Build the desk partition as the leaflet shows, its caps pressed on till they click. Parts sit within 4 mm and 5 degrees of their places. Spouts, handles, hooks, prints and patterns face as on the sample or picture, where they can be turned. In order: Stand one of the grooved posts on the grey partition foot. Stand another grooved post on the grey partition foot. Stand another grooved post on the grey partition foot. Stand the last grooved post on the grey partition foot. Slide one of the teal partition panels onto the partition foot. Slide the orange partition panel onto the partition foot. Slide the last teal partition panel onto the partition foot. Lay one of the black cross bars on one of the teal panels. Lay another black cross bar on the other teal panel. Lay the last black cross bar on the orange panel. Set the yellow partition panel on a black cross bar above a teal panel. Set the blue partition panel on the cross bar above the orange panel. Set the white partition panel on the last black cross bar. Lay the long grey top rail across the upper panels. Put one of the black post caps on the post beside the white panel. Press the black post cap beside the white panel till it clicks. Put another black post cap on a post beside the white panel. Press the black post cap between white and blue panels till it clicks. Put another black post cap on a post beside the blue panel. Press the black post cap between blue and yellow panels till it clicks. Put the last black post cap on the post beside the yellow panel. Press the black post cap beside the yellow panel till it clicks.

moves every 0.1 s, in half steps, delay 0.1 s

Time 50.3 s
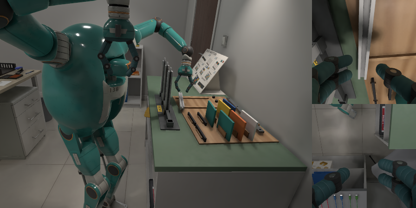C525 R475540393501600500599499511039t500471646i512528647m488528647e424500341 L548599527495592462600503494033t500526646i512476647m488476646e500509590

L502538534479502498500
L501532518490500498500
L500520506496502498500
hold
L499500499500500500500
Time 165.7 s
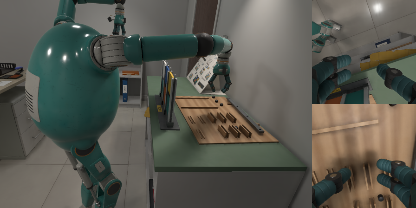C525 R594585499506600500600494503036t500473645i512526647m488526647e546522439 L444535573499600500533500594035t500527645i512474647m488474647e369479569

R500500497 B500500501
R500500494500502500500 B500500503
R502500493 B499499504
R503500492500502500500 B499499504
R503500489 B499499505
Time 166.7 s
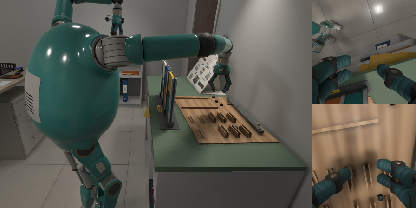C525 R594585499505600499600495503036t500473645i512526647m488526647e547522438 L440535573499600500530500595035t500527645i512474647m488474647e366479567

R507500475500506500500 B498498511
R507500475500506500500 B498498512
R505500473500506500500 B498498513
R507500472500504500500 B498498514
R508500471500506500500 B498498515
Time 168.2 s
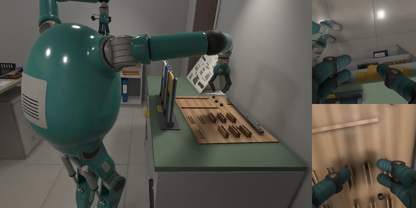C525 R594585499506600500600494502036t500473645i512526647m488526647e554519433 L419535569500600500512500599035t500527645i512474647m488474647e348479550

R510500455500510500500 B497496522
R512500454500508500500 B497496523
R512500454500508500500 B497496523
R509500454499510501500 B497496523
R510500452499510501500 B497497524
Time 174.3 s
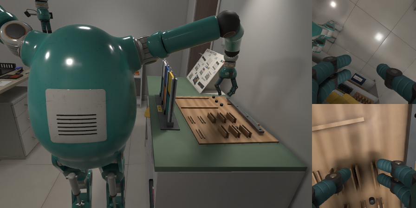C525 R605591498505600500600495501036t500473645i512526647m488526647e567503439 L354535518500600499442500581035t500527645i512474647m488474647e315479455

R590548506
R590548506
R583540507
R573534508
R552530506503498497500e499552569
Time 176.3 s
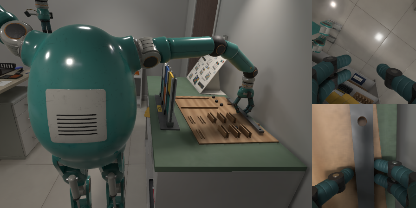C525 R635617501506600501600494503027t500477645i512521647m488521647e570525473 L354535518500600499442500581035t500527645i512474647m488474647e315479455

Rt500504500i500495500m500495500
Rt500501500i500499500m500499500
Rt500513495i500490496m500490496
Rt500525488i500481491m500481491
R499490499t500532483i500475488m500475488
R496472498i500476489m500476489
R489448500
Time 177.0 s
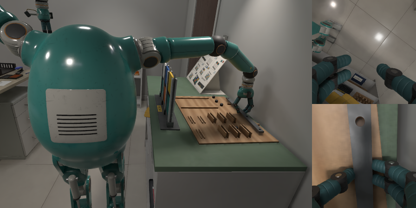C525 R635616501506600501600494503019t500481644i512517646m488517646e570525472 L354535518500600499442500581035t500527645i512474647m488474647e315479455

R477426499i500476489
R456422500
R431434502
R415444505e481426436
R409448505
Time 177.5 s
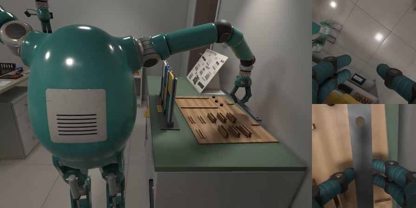C525 R625599501506600502600494503019t500481644i512517646m488517646e569507459 L354535518500600499442500581035t500527645i512474647m488474647e315479455

R405452504499498501500
R405454506
R406452505500498503500
R406452505
R405452504
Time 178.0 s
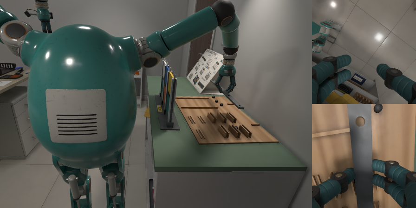C525 R600586503506600502600493504019t500481644i512517646m488517646e562491446 L354535518500600499442501581035t500527645i512474647m488474647e315479455

R408452504
R406452505500498503500
R406452505
R408452506e478484474
R406452505499498501500e494504467
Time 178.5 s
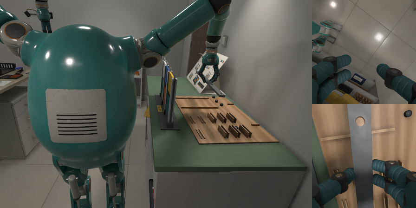C525 R575573503506600502600494505019t500481644i512517646m488517646e553482437 L354535518500600499442500581035t500527645i512474647m488474647e315479455

R408452504e511524468
R409452505e522536474
R408452506e532544490
R408452506e534544507
R411454507500498503500e526528522
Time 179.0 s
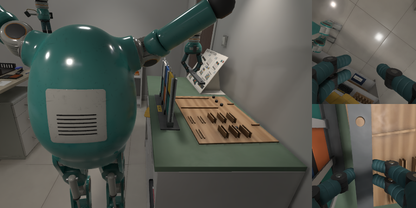C525 R550560504506600502600494506019t500481644i512517646m488517646e556487430 L354535518500600499442500581035t500527645i512474647m488474647e315479455

R418458505e517514533
R432464503
R452476504
R474486502499500501500
R490494501
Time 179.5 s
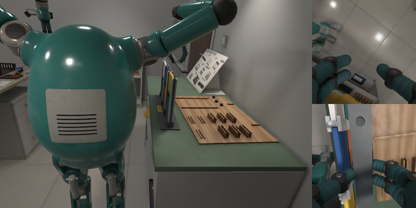C525 R530549505505600502600495507019t500481644i512517646m488517646e561492437 L354535518500600499442500581035t500527645i512474647m488474647e315479455

hold
hold
R497500500
R490502498
R482506498
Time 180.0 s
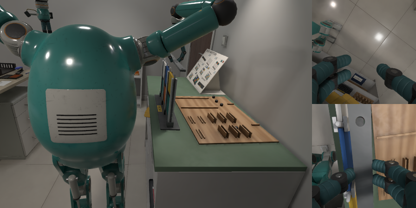C525 R529549505504600501600495507019t500481644i512517646m488517646e561492438 L354535518500600499442500581035t500527645i512474647m488474647e315479455

R476508498501498501500
R473508498
R473506498
R477506499
R486502499
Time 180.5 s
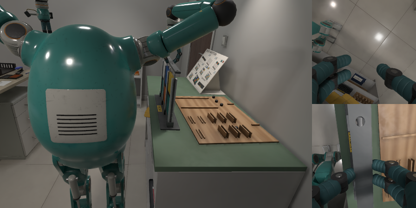C525 R523551505504600502600496508019t500481644i512517646m488517646e562492441 L354535518500600499442500581035t500527645i512474647m488474647e315479455

hold
hold
R501500499
hold
R500504500
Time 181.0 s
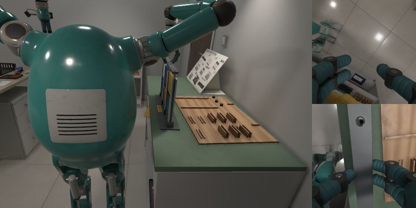C525 R521551505504600502600496508019t500481644i512517646m488517646e562492442 L354535518500600499442500581035t500527645i512474647m488474647e315479455

R500508500501500499500
R500510500
R499510499
R499512499
R500512500
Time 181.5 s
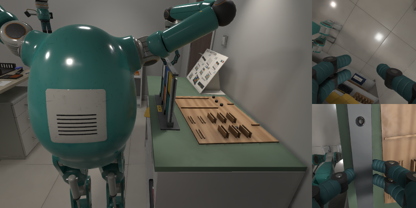C525 R521553505504600503600495508019t500481644i512517646m488517646e562492442 L354535518500600499442500581035t500527645i512474647m488474647e315479455

R500510500
R500508500
R500506500
R500502500
hold
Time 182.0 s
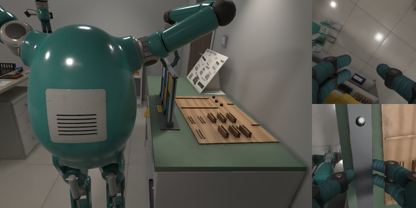C525 R521556505504600503600495508019t500481644i512517646m488517646e562492442 L354535518500600499442500581035t500527645i512474647m488474647e315479455

hold
R500502500
R500508500
R500512500
R500510500
hold
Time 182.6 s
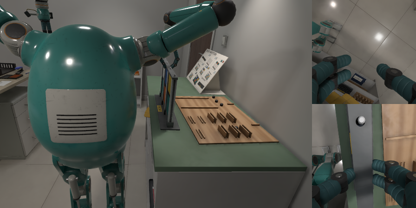C525 R521558505504600503600495508019t500481644i512517646m488517646e562492442 L354535518500600499442500581035t500527645i512474647m488474647e315479455

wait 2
Rt500523489i500481493m500481493
Rt500508497i500493498m500493498
R500502500t500499500i500501500m500501500
Rt500498500i500502500m500502500
R500500500t500497500i500503500m500503500
R501482499t500497500i500503500m500503500
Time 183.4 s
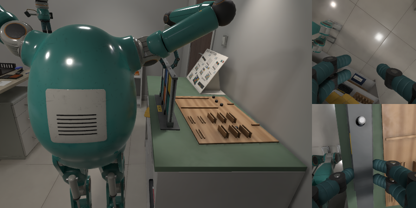C525 R521558505504600503600495508024t500478644i512519646m488519646e562492443 L354535518500600499442501581035t500527645i512474647m488474647e315479455

R504464502
R522456509i500504500m500504500
R549462520t500498501i500501500m500501500e500504489
R575492528499500499500t500502500i500497500m500497500
R589526534t500501501i500499501m500499501
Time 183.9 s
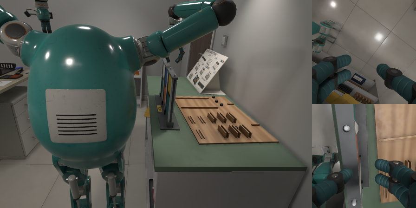C525 R528549508504600503600496508030t500475645i512523646m488523646e562492441 L354535518500600499442501581035t500527645i512474647m488474647e315479455

R593542536t500505499i500497499m500497499
R595550538500500497500t500500501i500501500m500501500
R591554536
R588558536
R585564536
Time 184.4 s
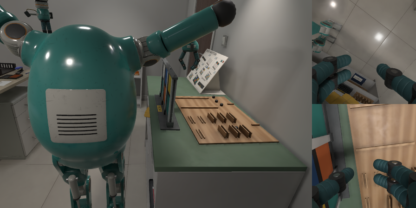C525 R553562518505600501600495508027t500477646i512521646m488521646e562493443 L354535518500600499442500581035t500527645i512474647m488474647e315480455

R579566536503500497500
R579570536
R578572534
R577574535501502499500
R577572535
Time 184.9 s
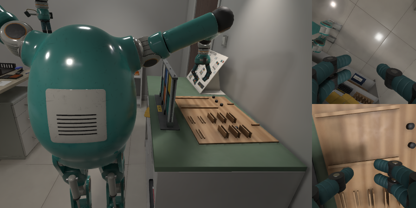C525 R575580527506600502600494507028t500477646i512522646m488522646e565498453 L354535518500600499442500581035t500527645i512474647m488474647e315480455

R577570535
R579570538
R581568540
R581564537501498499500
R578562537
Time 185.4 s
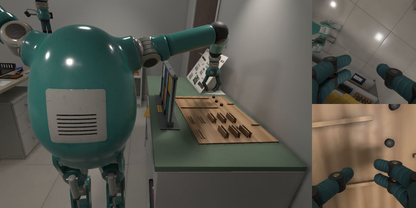C525 R596599537506600502600494507028t500477646i512522646m488522646e568511469 L354535518500600499442500581035t500527645i512474647m488474647e315480455

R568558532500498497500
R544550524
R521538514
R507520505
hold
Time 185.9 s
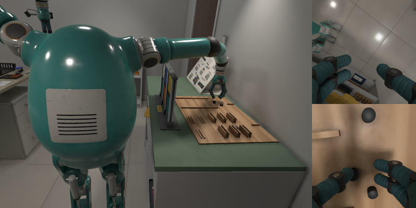C525 R609612543507600502599493508028t500477646i512522646m488522646e567527482 L354535518500600499442500581035t500527645i512474647m488474647e315480455

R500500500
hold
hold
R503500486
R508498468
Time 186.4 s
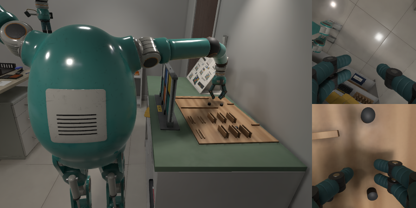C525 R609613543507600502599493508028t500477646i512522646m488522646e567528483 L354535518500600499442500581035t500527645i512474647m488474647e315480455

R513496450
R515496440
R513498447
R510498464
R505500482
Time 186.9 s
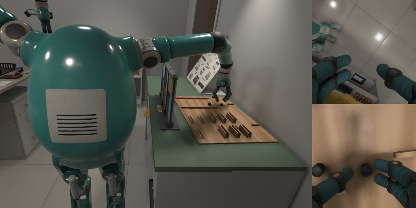C525 R613612530507600502599492508028t500477646i512522646m488522646e569521474 L354535518500600499442500581035t500527645i512474647m488474647e315480455

hold
R500500500
hold
R500502500
R500512500
R501522501
R501526501
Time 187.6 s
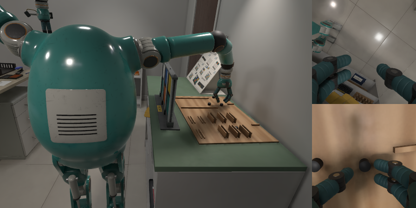C525 R613613528507600502599493508028t500477646i512522646m488522646e569521473 L354535518500600499442500581035t500527645i512474647m488474647e315480455

R500522500t500505499i500496500m500496500
R500514500t500506499
R501506499t500506500i500495500m500496500
Rt500505500i500495500m500496500
Rt500504500i500495500m500496500
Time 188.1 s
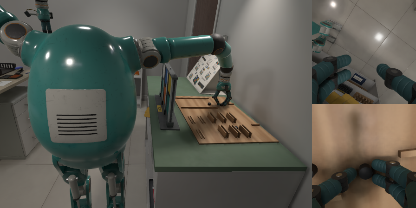C525 R613618529507600502599493508019t500482645i512518646m488518646e570524474 L354535518500600499442500581035t500527645i512474647m488474647e315480455

Rt500505500i500495500m500496500
Rt500505500i500495500m500496500
Rt500499500i500501500m500495500
Rt500507497i500495498m500495498
Rt500519490i500485493m500487494
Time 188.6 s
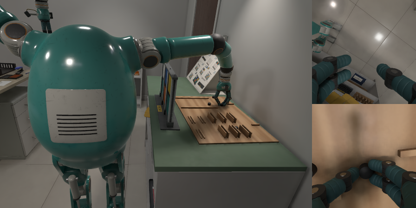C525 R613618528507600502599493508012t500485646i512514647m488514647e570523474 L354535518500600499442500581035t500527645i512474647m488474647e315480455

Rt500529483i500477489m500480490
R499498501t500522488i500482492m500485493
R499484501t500521489i500481492m500485493
R499464501m500484493
R491438503t500521489i500480491
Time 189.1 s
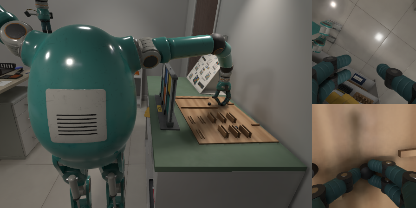C525 R613616529507600502599493508007t500488644i512513646m488512646e570523474 L354535518500600499442500581035t500527645i512474647m488474647e315480455

R477422505t500522488m500483492
R453424511i500479490
R428436520t500523488m500482492
R417442525t500524487i500478489
R417444525m500481491
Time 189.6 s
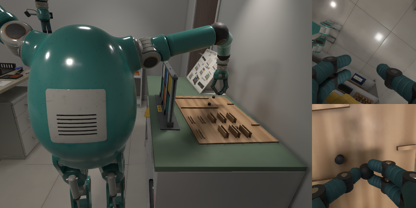C525 R603598531507600503599492508007t500488644i512513646m488512646e568511468 L354535518500600499442500581035t500527645i512474647m488474647e315480455

R416446524t500525486i500477489
R413446524
R413446526t500526485m500480490
R413444526i500476488
R413446526499500501500m500479490
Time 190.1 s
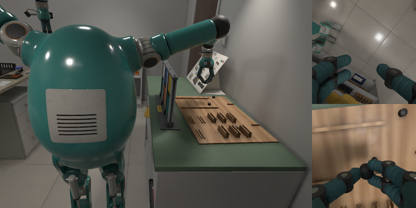C525 R580583538508600503599492508007t500489644i512513646m488512646e567505464 L354535518500600499442500581035t500527645i512474647m488474647e315480455

R414446525t500527484i500475487m500479489
R414446525m500478489
R414444525t500528483
R416446527
R413446526e492518551
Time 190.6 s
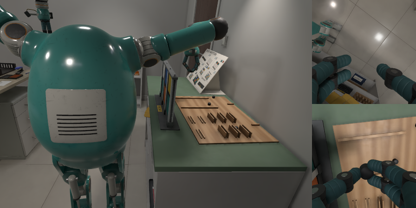C525 R557568544507600502599492508006t500489644i512513646m488512645e567507469 L354535518500600499442500581035t500527645i512474647m488474647e315480455

R414446525
R414444525
R414448525
R416446527
R420448525
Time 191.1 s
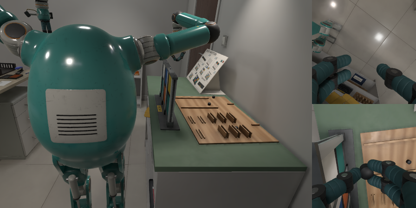C525 R533553551507600502599493508006t500489644i512513646m488512645e563512485 L354536518500600499442501581035t500527645i512474647m488474647e315479455

R428456523e464494558
R450476514e473486536
R470494509e484492521
R487498504e494494505
hold
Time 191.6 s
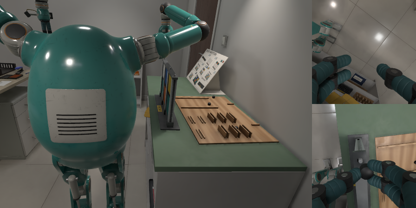C525 R517544556507600502599493508006t500489644i512513646m488512645e555511498 L354535518500600499442500581035t500527645i512474647m488474647e315480455

hold
hold
R499510499
R499520499
R499524499
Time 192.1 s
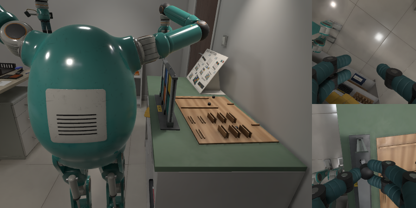C525 R516545556507600502599493508006t500489644i512513646m488512645e555511498 L354535518500600499442500581035t500527645i512474647m488474647e315480455

R499522499
R499522499
R500520500
R500518500
R500516500
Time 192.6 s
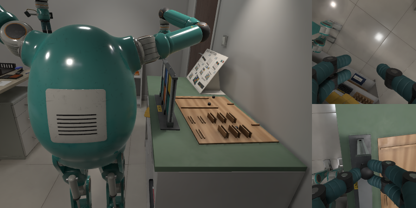C525 R516551555507600502599493508006t500489644i512513646m488512645e556513497 L354535518500600499442500581035t500527645i512474647m488474647e315480455

R500512500t500527484i500474487
hold
hold
hold
R500504500
R500508500t500521489i500480491m500483492
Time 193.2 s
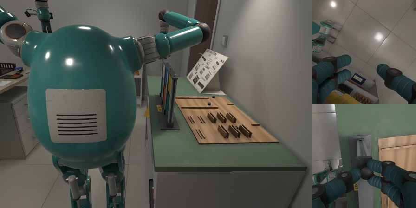C525 R516553555507600502599493508006t500489644i512513646m488512645e557513497 L354535518500600499442500581035t500527645i512474647m488474647e315480455

Rt500507497i500493498m500494498
R500504500t500499500i500501500m500501500
Rt500498500i500502500m500502500
Rt500498500i500503500m500503500
Rt500497500i500503500m500504500
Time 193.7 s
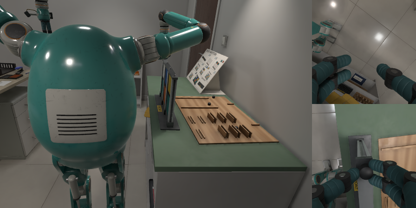C525 R516554555507600502599493508012t500486644i512515646m488514646e557514496 L354536518500600499442501581035t500527645i512474647m488474647e315480455

Rt500486501i500513500m500514501
Ri500512500
Ri500509500
Rm500504500
hold
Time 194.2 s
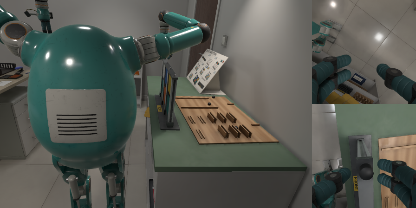C525 R516554555507600502599493508038t500472645i512527646m488527647e557514496 L354535518500600499442500581035t500527645i512474647m488474647e315480455

Rt500499500
hold
R501500501
R501500501500500503500
R503500500500500506500
R504500502500502508500
R504500502500502508500
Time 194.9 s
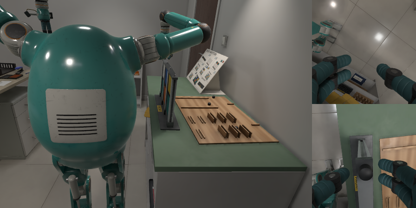C525 R517554556504600502600496508040t500471646i512528646m488528647e557514496 L354535518500600499442500581035t500527645i512474647m488474647e315480455

R503504500500500506500
R500518500
R500536500500500503500
R500558500
R501572499500500500500
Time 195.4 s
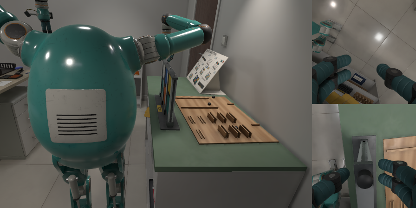C525 R517559556500600502600500507040t500471646i512528646m488528647e559515494 L354535518500600499442500581035t500527645i512474647m488474647e315480455

R501572499
R500560500
R500544500
R500532500
R500524500
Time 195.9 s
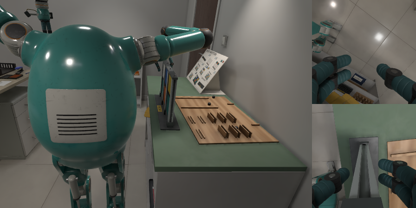C525 R517575556500600502600500507040t500471646i512528646m488528647e560519493 L354535518500600499442500581035t500527645i512474647m488474647e315480455

R500524500
R501532499
R501538499
hold
R503538497
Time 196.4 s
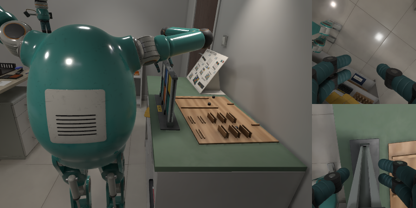C525 R516576556499600504600500507040t500471646i512528646m488528647e560520493 L354536518500600499442501581035t500527645i512474647m488474647e315479455

hold
hold
R503522497
R504504499
R503476500
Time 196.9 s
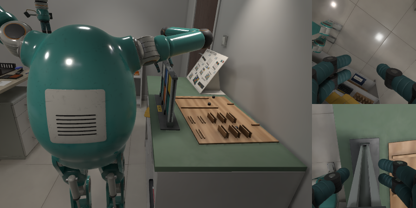C525 R517576556500600502600500507040t500471646i512528646m488528647e560520493 L354536518500600499442501581035t500527645i512474647m488474647e315480455

R501446499
R500412500
R500396500e488466505
R500394500
R510402496t500504500i500496500m500496500
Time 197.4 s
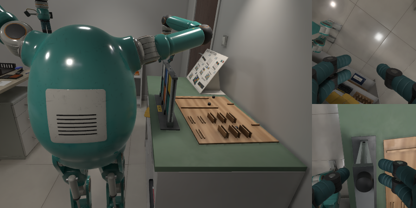C525 R517557556500600502600500508040t500471646i512528646m488528647e559515494 L354535518500600500442500581035t500527645i512474647m488474647e315480455

R540442482t500505500i500495500m500495500
R573488467501498499500t500505500
R591522460t500503499
R591542460t500510497i500493498m500492498
R586554464501500499500t500503500i500498500m500498500
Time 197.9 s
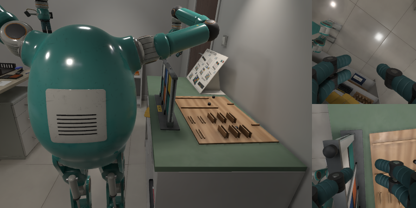C525 R533549549500600503600499508029t500477645i512523646m488523646e563510484 L354535518500600500442500581035t500527645i512474647m488474647e315480455

R582562468t500507499i500494499m500494499
R578566469501500499500t500496502i500502501m500503501
R576572470501500499500
R573576473t500495501m500503501
R570580476500500497500
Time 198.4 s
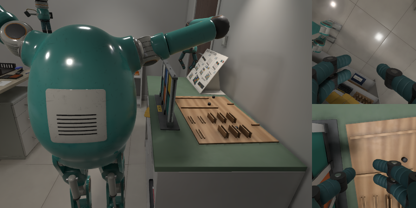C525 R555567540501600504600498508025t500479646i512521646m488521646e567505465 L354535518500600499442500581035t500527645i512474647m488474647e315480455

R569582477
R567582478502502496500
R567582478
R569580477499500496500
R570578479
